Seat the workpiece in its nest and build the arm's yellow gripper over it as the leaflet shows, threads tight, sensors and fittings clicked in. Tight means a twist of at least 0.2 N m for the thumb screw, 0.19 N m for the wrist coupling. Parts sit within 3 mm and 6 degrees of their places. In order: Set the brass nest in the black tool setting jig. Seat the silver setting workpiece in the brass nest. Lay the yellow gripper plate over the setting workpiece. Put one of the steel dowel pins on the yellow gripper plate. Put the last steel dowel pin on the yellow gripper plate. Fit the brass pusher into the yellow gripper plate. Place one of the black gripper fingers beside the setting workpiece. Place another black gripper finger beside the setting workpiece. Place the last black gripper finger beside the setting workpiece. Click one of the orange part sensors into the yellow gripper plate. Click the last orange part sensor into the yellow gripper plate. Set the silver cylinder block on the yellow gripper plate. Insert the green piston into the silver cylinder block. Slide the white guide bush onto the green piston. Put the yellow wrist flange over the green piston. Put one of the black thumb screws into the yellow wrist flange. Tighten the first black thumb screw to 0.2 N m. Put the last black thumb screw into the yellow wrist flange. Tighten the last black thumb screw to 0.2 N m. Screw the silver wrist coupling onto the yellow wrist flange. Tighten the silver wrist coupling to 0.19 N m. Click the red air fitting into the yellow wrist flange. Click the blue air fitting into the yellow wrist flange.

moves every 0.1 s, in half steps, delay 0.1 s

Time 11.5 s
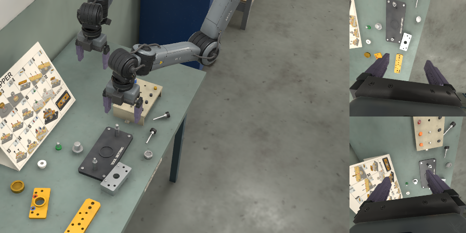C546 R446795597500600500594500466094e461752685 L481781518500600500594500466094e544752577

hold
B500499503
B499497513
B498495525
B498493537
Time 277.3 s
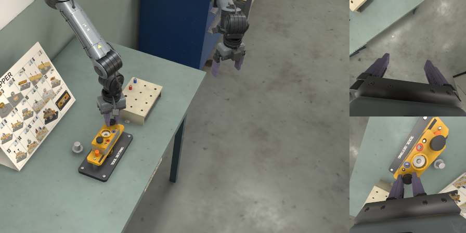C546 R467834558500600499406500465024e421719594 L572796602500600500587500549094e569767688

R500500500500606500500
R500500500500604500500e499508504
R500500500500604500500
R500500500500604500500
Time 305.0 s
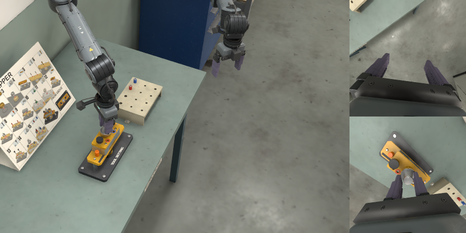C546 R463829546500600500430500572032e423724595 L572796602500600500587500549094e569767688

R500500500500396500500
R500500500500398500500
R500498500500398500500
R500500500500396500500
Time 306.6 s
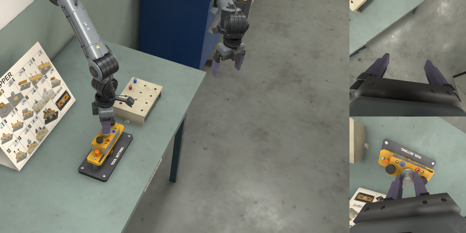C546 R463829546500600499523500403032e425713590 L572796602500600500587500549094e569767688

hold
R500500500
hold
hold
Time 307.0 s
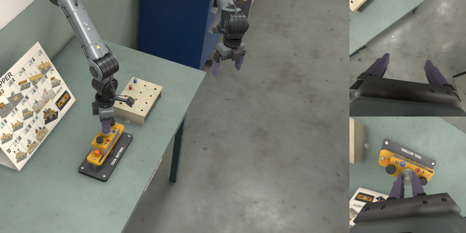C546 R463829546500600500523500403023e425713590 L572796602500600500587500549094e569767688

hold
R498500499500518500500
R498500499500558500500
R498500499500590500500
R500500500500602500500
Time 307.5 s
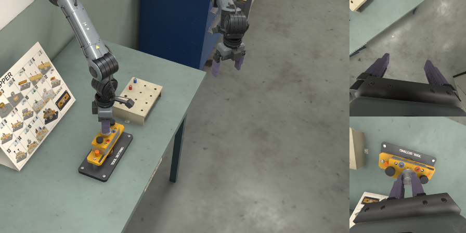C546 R463829546500600500493500400023e425715591 L572796602500600500587500549094e569767688

R500500500500604500500
R500500500500604500500
R500500500501602498500
R500500500501602498500e496508505
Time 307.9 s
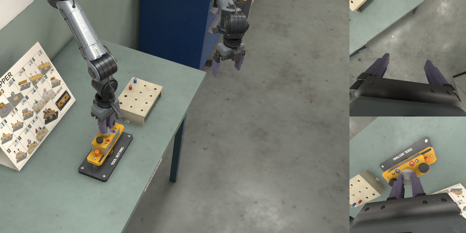C546 R463829546500600500424500435023e423718593 L572796602500600500587500549094e569767688

R500500500500604500500
R502500501500604500500
R502500501501604498500
R502500501501602498500
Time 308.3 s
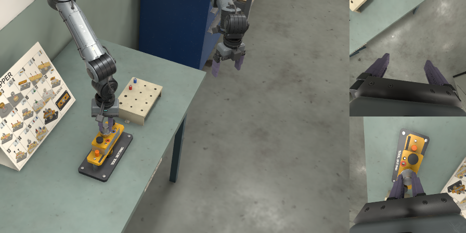C546 R463829546500600500400500509023e423721594 L572796602500600500587500549094e569767688

R503500500500602500500
R503500500500604500500
R503500500498604499500
R503500500498604499500
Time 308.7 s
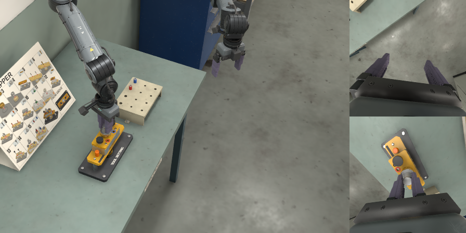C546 R463829546499600500437499578023e423725596 L572796602500600500587500549094e569767688

R503500500498604499500
R503500500498602499500
R503500500498602499500e499508504
R504500498498604499500
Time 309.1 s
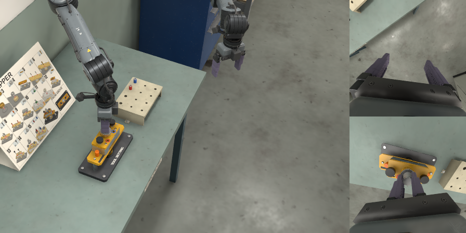C546 R463829546499600500512500599023e422727598 L572796602500600500587500549094e569767688

R504500498498604499500
R501500498500604500500
R501500498500588500500
R500500497500546497500
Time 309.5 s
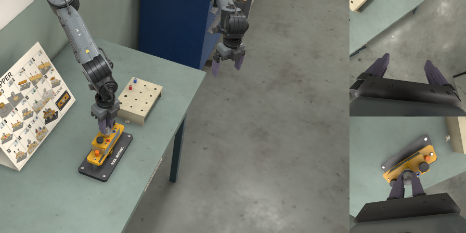C546 R463829546499600500579501562023e423731599 L572796602500600500587500549094e569767689

hold
hold
hold
R501500498500500500500
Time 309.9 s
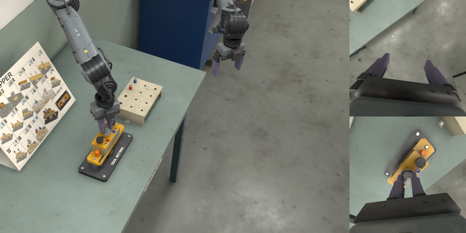C546 R463829546500600500586500551022e422731600 L572796602500600500587500549094e569767689

hold
hold
hold
R500500500500500500500
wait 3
R500500500500500500514
R500500500500500500509
hold
hold
R500500500500494500500
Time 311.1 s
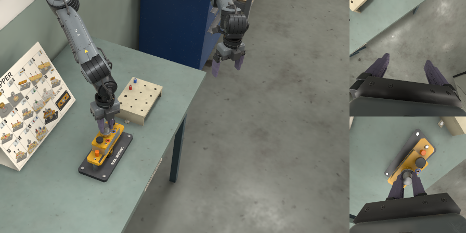C546 R463829546500600500586500551031e422731600 L572796602500600500587500549094e569767688

R501500498500458500500
R501498498500418500500
R498498499500402500500
R498500499500398500500
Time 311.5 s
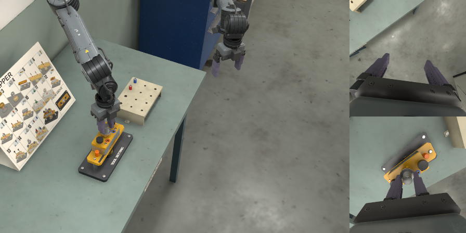C546 R463829546500600500557500582032e422729599 L572796602500600500587500549094e569767688

R500500500500396500500
R500500500500396500500
R499500502500396500500
R500500500500396500500
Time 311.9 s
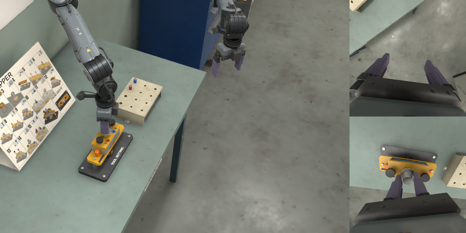C546 R463829546500600500491500600032e422727597 L572796602500600500587500549094e569767688

R501500498500398500500
R500500500500398500500
R500500500500398500500
R500500500500396500500e503480490
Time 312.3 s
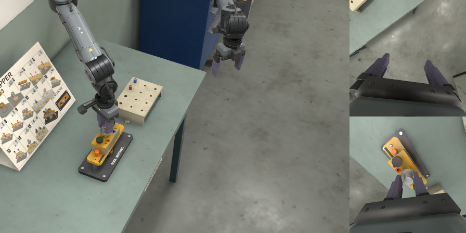C546 R463829546500600500416500555032e423723595 L572796602500600500587500549094e569767688

R502500501500396500500
R500498500498398499500
R499500502500398500500
R498500499500396500500
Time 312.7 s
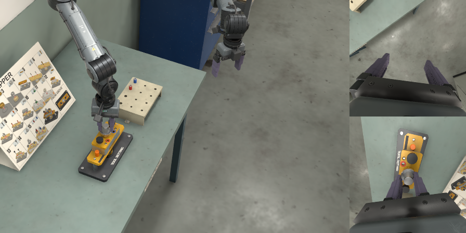C546 R463829546500600500402500479032e423719593 L572796602500600500587500549094e569767688

R501500498500396500500
R500500500500398500500
R502500501500398500500
R500500500500396500500
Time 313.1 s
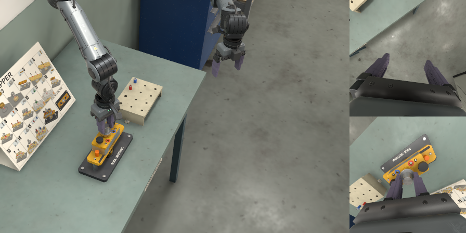C546 R463829546500600500447500415032e425716592 L572796602500600500587500549094e569767688

R498500499500396500500
R500500500501402498500
R500500500500438500500e504484495
R500500500500478500500
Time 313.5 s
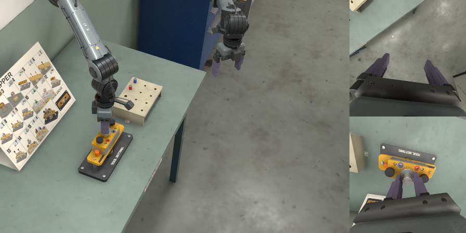C546 R463829546500600500519500402031e426713590 L572796602500600500587500549094e569767688

hold
R500500500500500500468
hold
R500500500
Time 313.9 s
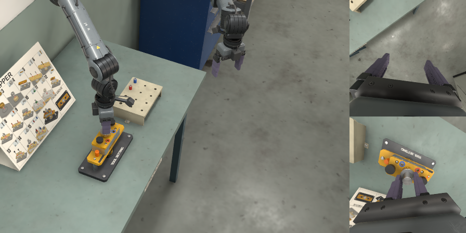C546 R463829546500600500523500403031e426713590 L572796602500600500587500549094e569767688

hold
R498500499500506500500
R500500500500542500500
R500500500500582500500
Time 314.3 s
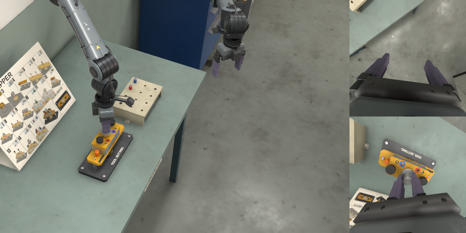C546 R463829546500600500517500401023e425714591 L572796602500600500587500549094e569767688

R500500500500598500500
R500500500500602500500
R500500500500604500500
R500500500500604500500
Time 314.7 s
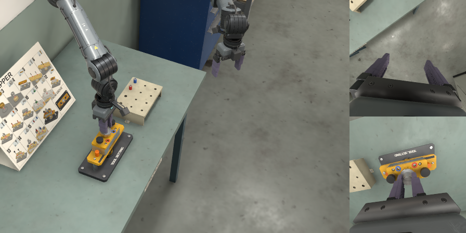C546 R463829546500600500445500417023e424717592 L572796602500600500587500549094e569767688

R500500500500604500500
R500500500500602500500
R500500500500602500500
R500500500500604500500
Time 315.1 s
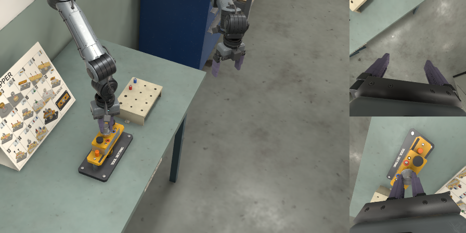C546 R463829546500600500402500481023e423721594 L572796602500600500587500549094e569767688

R501500498501604498500
R503500500501604498500
R503500500500604500500e503510502
R503500500500602500500
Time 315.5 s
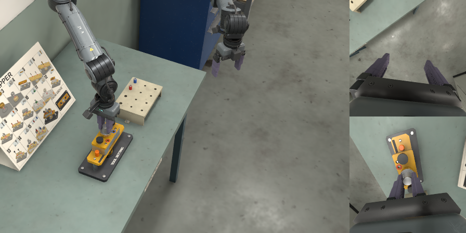C546 R463829546500600500419500558023e423724595 L572796602500600500587500549094e569767688

R501500498500602500500
R501500498498604499500
R501500498498604499500
R501500498500604500500
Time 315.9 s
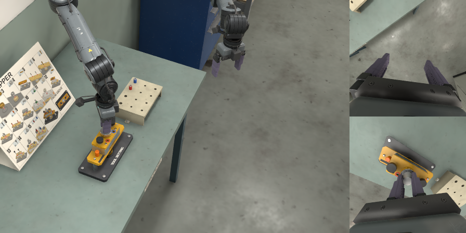C546 R463829546500600500484500599023e423727597 L572796602500600500587500549094e569767688

R501500498500604500500
R501500498498602499500
R501500498498602499500
R501500498498598499500
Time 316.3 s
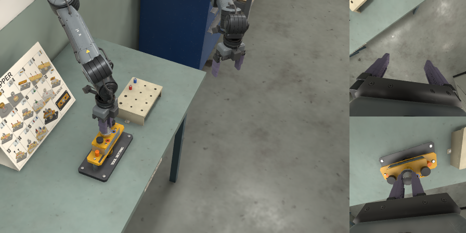C546 R463829546499600500560500580023e423731599 L572796602500600500587500549094e569767689

R501500498498564499500
hold
R501500498500504500500
hold
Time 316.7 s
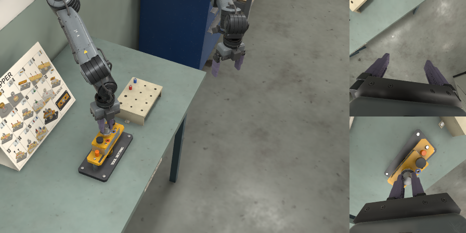C546 R463829546500600500585500552023e423732600 L572796602500600500587500549094e569767688

hold
R501500498498498499515
R501500498498498499509
hold
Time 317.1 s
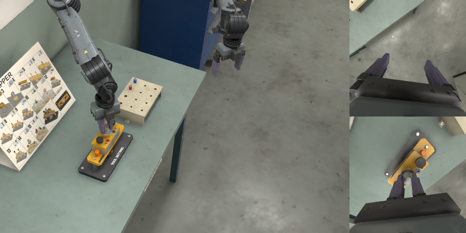C546 R463829546500600500586500552023e423732600 L572796602500600500587500549094e569767688

R501500498500500500500
R500500500500494500500
R499500502500460500500
R497500500500420500500e498482489
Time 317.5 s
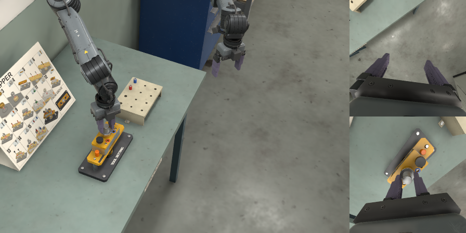C546 R463829546500600500582500557032e423731600 L572796602500600500587500549094e569767689

R501500498500400500500
R500500500500396500500
R499500502500398500500
R498500499500398500500
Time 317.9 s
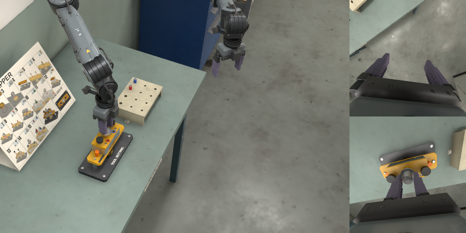C546 R463829546500600500521500598032e422727598 L572796602500600500587500549094e569767689

R500500500500396500500
R502500501500396500500
R500500500500396500500
R500500500500398500500
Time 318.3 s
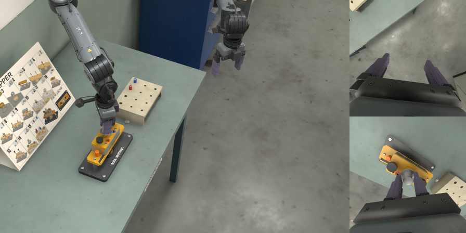C546 R463829546500600500444500583032e423725596 L572796602500600500587500549094e569767689

R500500500500398500500
R500500500500396500500
R500498500500396500500
R500498500500398500500e503480490
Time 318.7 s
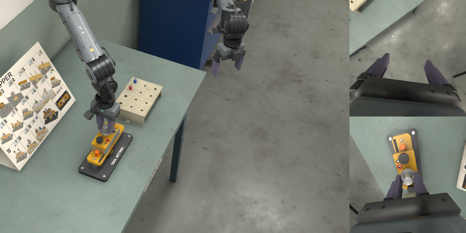C546 R463829546500600500402500518032e423722594 L572796602500600500587500549094e569767689

R498500499500398500500
R498500499500396500500
R500500500500396500500
R500500500500398500500
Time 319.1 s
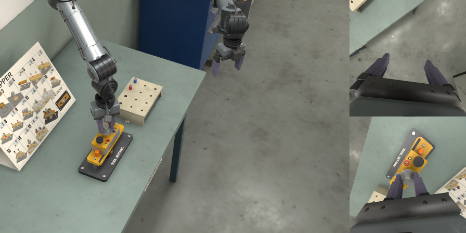C546 R463829546500600500419500442032e424718592 L572796602500600500587500549094e569767688

R502500501500398500500
R502500501500398500500
R500500500501396498500
R498500499501402498500
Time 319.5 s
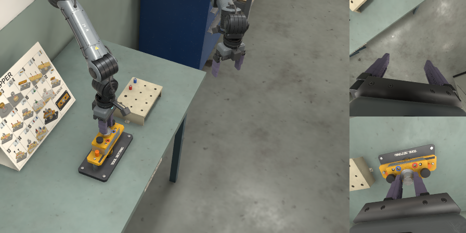C546 R463829546500600500485500401032e425715591 L572796602500600500587500549094e569767688

R498500499500438500500
R502500501500478500500
R502500501500496500500
R500500500500500500468
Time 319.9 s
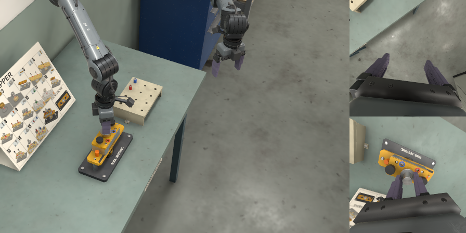C546 R463829546500600500523500403032e426714590 L572796602500600500587500549094e569767688

hold
hold
hold
R498500499
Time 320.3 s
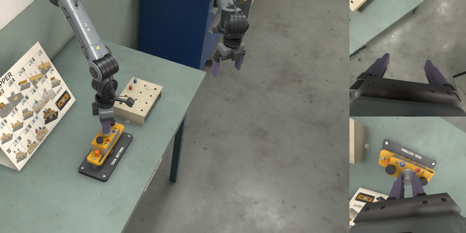C546 R463829546500600500523500403023e426714590 L572796602500600500587500549094e569767688

hold
R498500499500506500500
R498500499499540502500
R498500499499580502500
R498500499500598500500e498508503
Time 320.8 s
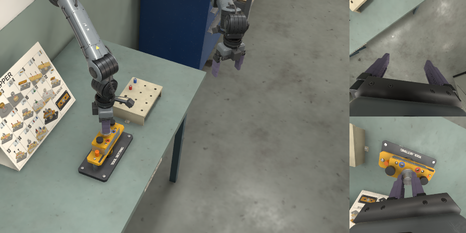C546 R463829546500600500501500400023e425715591 L572796602500600500587500549094e569767688

R500500500500600500500
R500500500500600500500
R500500500500602500500
R500500500500602500500
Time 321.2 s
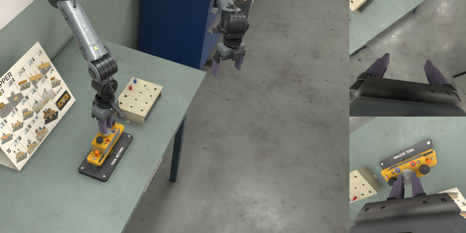C546 R463829546500600500431500428023e424718592 L572796602500600500587500549094e569767688

R500500500500602500500
R500500500500602500500
R500500500500600500500
R502500501500600500500
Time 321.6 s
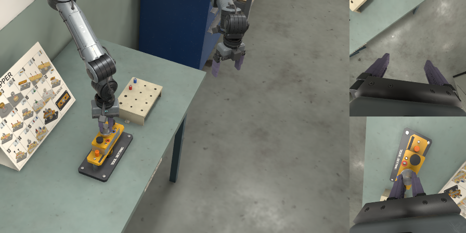C546 R463829546500600500400500499023e423721594 L572796602500600500587500549094e569767688

R502500501500596500500
R502500501500562500500
R502500501500522500500
hold
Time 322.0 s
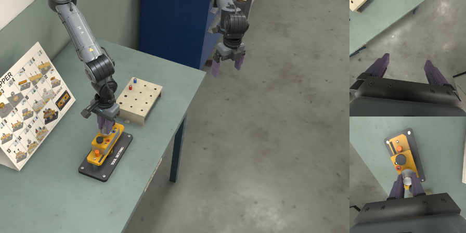C546 R463829546500600500415500552023e423723595 L572796602500600500587500549094e569767688

hold
R502500501500528500500
R503500500500556500500
R503500500500566500500
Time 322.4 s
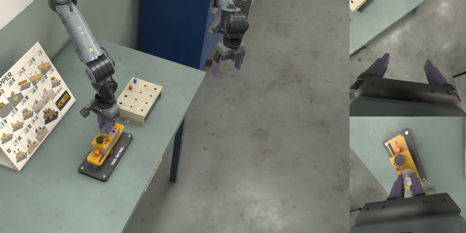C546 R463829546500600500424500565023e423724596 L572796602500600500587500549094e569767688

R503500500500566500500
R502500501501566498500
R502500501500564497500
R501500498498548499500
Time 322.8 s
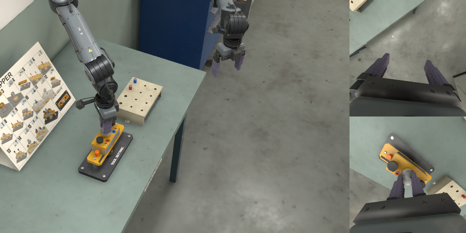C546 R463830546500600500465500594023e422726597 L572796602500600500587500549094e569767688

R501500498500532500500
R501500498500526500500
R501500498500524500500e501496498
R501500498500524500500
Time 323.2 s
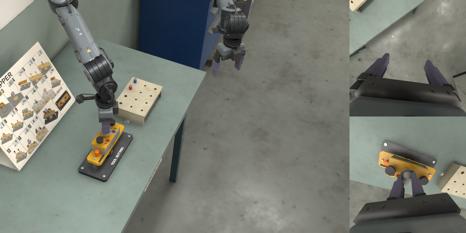C546 R463830546500600500488500599023e423727597 L572796602500600500587500549094e569767688

R500500500500492500500
hold
hold
hold
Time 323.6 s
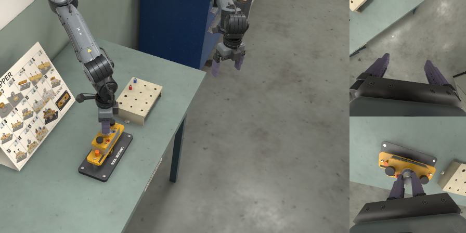C546 R463830546500600500487500599023e423726597 L572796602500600500587500549094e569767689

hold
R498500499500522500500
R498500499500546500500
R500500500500556500500
R501500498500554500500
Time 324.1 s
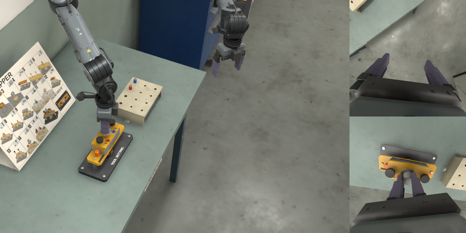C546 R463830546500600500509500600023e422728598 L572796602500600500587500549094e569767689

R501500498500534500500
hold
hold
R498500499500502500514
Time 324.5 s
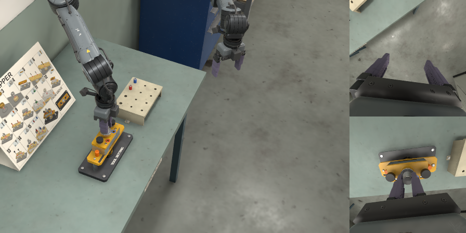C546 R463830546500600500527500596022e423728598 L572796602500600500587500549094e569767689

R498500499500502500509
hold
hold
R500500500500502500500
hold
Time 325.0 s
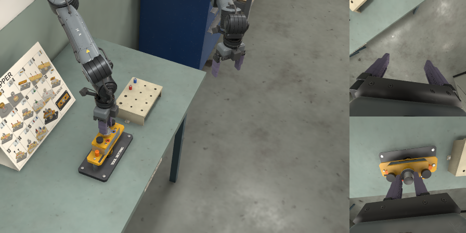C546 R463830546500600500529500596031e423728598 L572796602500600500587500549094e569767688

R502500501
hold
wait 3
R500478503
R502458511500492500500
